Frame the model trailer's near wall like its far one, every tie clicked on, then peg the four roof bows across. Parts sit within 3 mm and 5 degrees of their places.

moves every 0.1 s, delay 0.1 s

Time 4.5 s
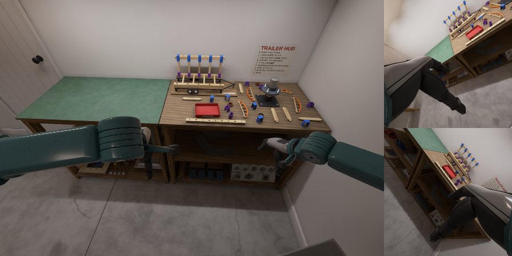C545 R571643349500600500476500597096t515488623i521606624m504606625e620576270 L465606324500600500524500403096t515512623i521394624m504394625e399562281 E487545

hold
R500495500
R500486500
R500472500
R500459500
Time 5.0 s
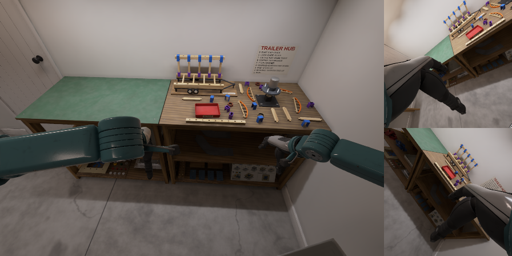C545 R571639349500600500476500597096t515488623i521606624m504606625e621574270 L465606324500600500524500403096t515512623i521394624m504394625e399562281 E487545

R500458500
R500469500
R500483500
R500493500
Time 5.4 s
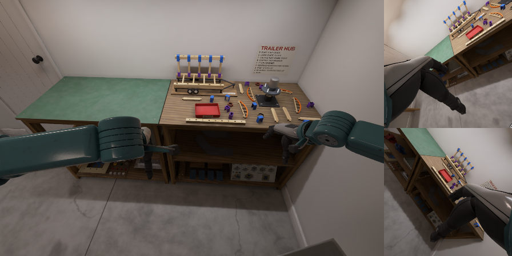C545 R571624349500600500476500597096t515488623i521606624m504606625e625561271 L465606324500600500524500403096t515512623i521394624m504394625e399562281 E487545

hold
R500500500
hold
B502500500
B507500500
B513501500
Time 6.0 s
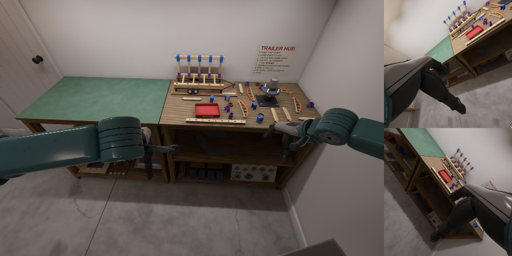C545 R571623349500600500476500597096t515488623i521606624m504606625e625561272 L465606324500600500524500403096t515512623i521394624m504394625e399562282 E487545

B520501500
B527501500
B533502500
B538502500
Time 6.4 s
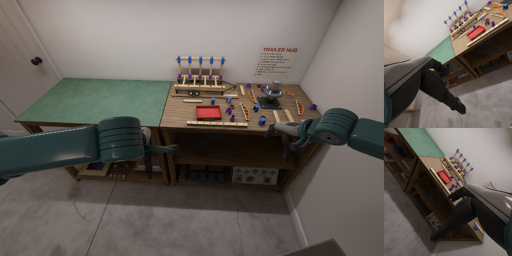C545 R571623349500600500476500597096t515488623i521606624m504606625e624561274 L465606325500600500524500403096t515512623i521394624m504394625e399562284 E487545

B544502500
B549503500
B553503501
B557503501
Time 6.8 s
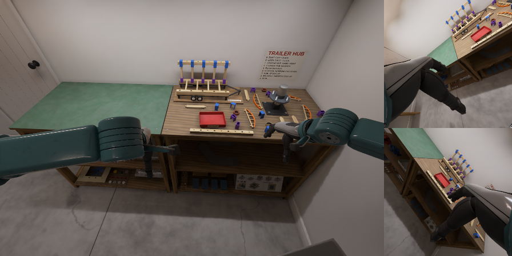C545 R571623349500600500476500597096t515488623i521606624m504606625e624561272 L464606325500600500524500403096t515512623i521394624m504394625e399562282 E487545

B561503500
B564503500
B567504500
B569504500
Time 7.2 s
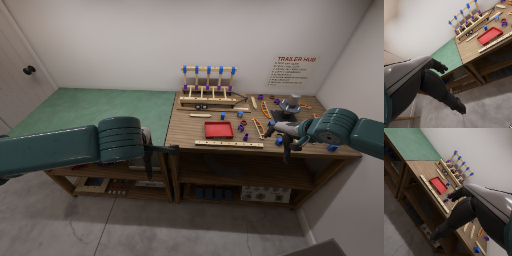C545 R571623349500600500476500597096t515488623i521606624m504606625e624561272 L465606324500600500524500403096t515512623i521394624m504394625e399562282 E487545

B570504500
B571504501
B571504501
B570503500
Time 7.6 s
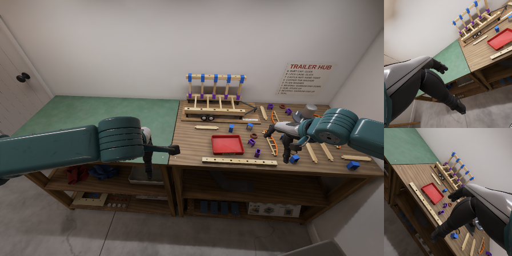C545 R571623349500600500476500597096t515488623i521606624m504606625e625561271 L465606324500600500524500403096t515512623i521394624m504394625e399562281 E487545

B568503500
B567504500
B565504500
B562503500
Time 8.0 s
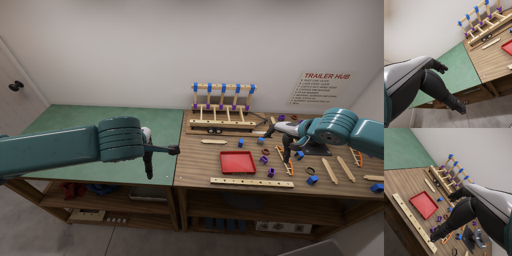C545 R571623349500600500476500597096t515488623i521606624m504606625e623561275 L464606324500600500524500403096t515512623i521394624m504394625e398562285 E487545

B558503501
B554503501
B550502500
B545502500
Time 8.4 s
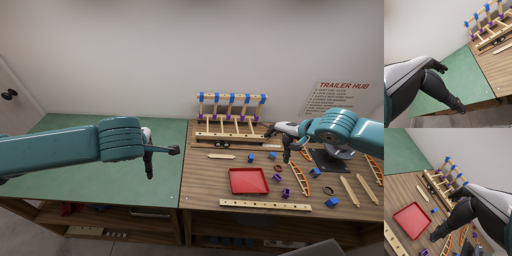C545 R571623349500600500476500597096t515488623i521606624m504606625e624561274 L465606324500600500524500403096t515512623i521394624m504394625e399562284 E487545

B539502500
B533502500
B528502500
B522501500
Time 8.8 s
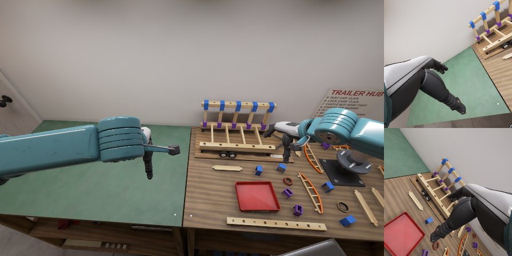C545 R571623349500600500476500597096t515488623i521606624m504606625e625561271 L465606324500600500524500403096t515512623i521394624m504394625e400562281 E487545

B515501500
B508500500
hold
hold
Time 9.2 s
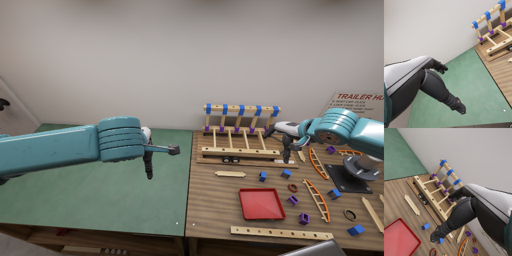C545 R571623349500600500476500597096t515488623i521606624m504606625e625561271 L465606324500600500524500403096t515512623i521394624m504394625e400562281 E487545

hold
hold
hold
R500501500 L500501500
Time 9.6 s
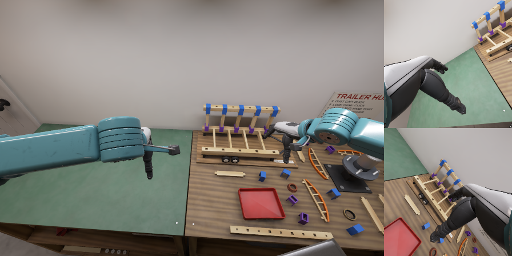C545 R571623349500600500476500597096t515488623i521606624m504606625e625561271 L465606324500600500524500403096t515512623i521394624m504394625e399562281 E487545

R500504499e500504500 L500504499e501511498
R500509500e500509500 L500509500e502523497
R500514501e500514501 L500514501e503531497
R500519501e500518501 L500519501e503534497
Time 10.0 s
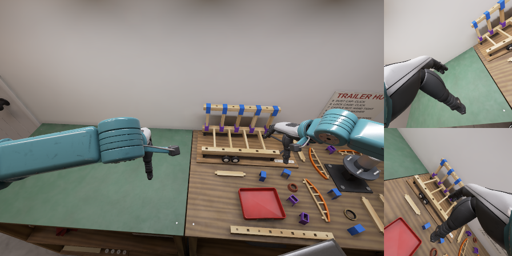C545 R571624349500600500476500597096t515488623i521606624m504606625e624562272 L465607324500600500524500403096t515512623i521394624m504394625e400568280 E487545

R500524500e500521500 L500524500e503537497
R500526499e500523500 L500526499e503538497
R500525499e500522501 L500525500e503536498
R500523500e500521501 L500524500e503533498
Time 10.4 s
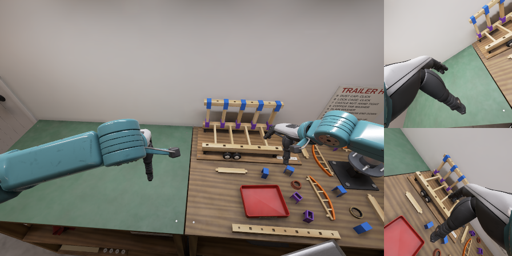C545 R571625348500600500476500597096t515488623i521606624m504606625e625563271 L465608324500600500524500403096t515512623i521394624m504394625e401574278 E487545

R500522501e500520501 L501522500e503531499
R500522500e500519502 L500522500e503530499
R500522500e500518502 L500522500e502530499
R500520500e500517502 L500521500e502528500
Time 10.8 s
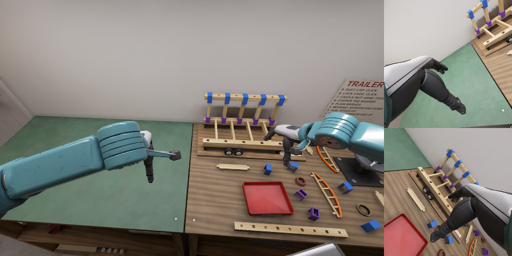C545 R572625347500600500476500597096t515488623i521606624m504606625e625562270 L465608323500600500524500403096t515512623i521394624m504394625e403578277 E487545

R500520500e500517502 L500521500e502528500
R500520500e501516502 L500520500e503528500
R500521500e500516503 L500520500e503529500
R500522500e500516503 L500521500e503529500
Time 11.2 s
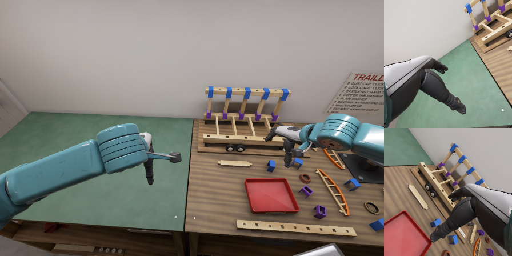C545 R572625346500600500476500597096t515488623i521606624m504606625e626559270 L465608321500600500524500403096t515512623i521394624m504394625e404579275 E487545

R500522500e500516503 L500522500e503529500
R500521500e500515503 L500521500e503529500
R500519500e501513504 L500520500e503528501
R500521500e500512505 L500521500e504530500
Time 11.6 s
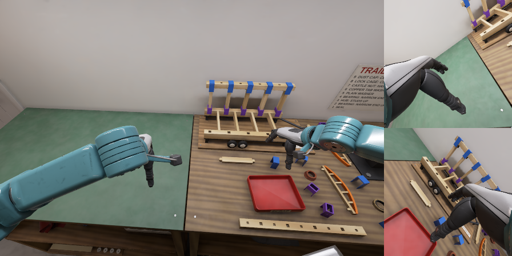C545 R572625344500600500476500597096t515488623i521606624m504606625e626557269 L466608320500600500524500403096t515512623i521394624m504394625e405583274 E487545

R500521500e500511505 L500521500e504530500
R500521500e500510505 L500521500e505531500
R500520500e500507507 L500520500e506532500
R500517500e499500509 L500517500e507531501
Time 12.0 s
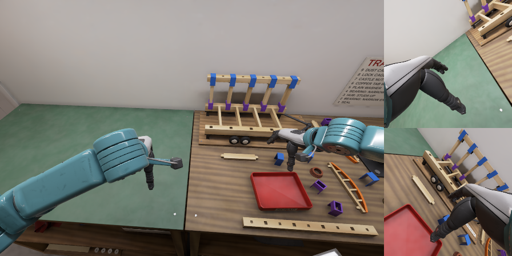C545 R573625342500600500476500597096t515488623i521606624m504606625e627552269 L466608318500600500524500403096t515512623i521394624m504394625e407587272 E487545

R500512500e499495509 L500512500e507527502
R500507500e499497505 L500507500e506518500
hold
hold
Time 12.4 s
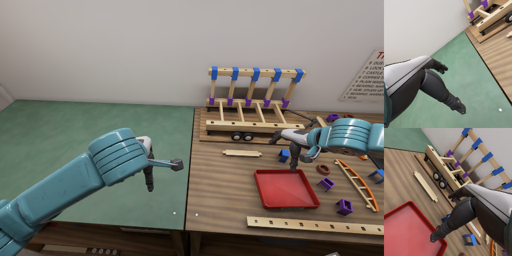C545 R573623340500600500476500597096t515488623i521606624m504606625e627544270 L467606316500600500524500403096t515512623i521394624m504394625e411590270 E487545

R500501499
hold
hold
E495500
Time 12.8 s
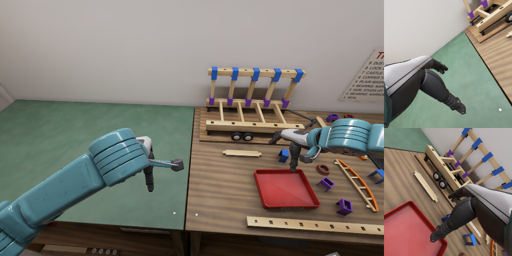C545 R573623340500600500476500597096t515488623i521606624m504606625e627544270 L467606316500600500524500403096t515512623i521394624m504394625e411590270 E487545

E474499
E443498
E410497
E389497
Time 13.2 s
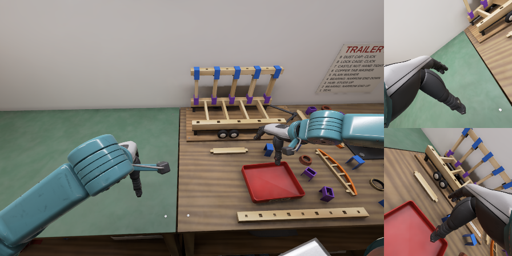C545 R550623353500600500457500590096t515488623i521606624m504606625e616545295 L450606308500600500543500410096t515512623i521394624m504394625e405591252 E475544

E384497
E397497
E427498
hold
